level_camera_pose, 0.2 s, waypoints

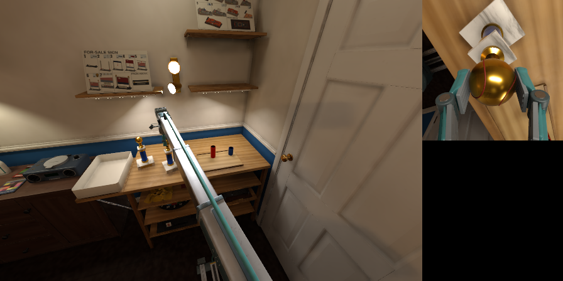R -332 539 900, 0 100 0, 8 0 100, 50. Camera 783, 0 50 86, 100 0 0
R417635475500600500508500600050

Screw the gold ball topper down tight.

R417635475500600500509500600068
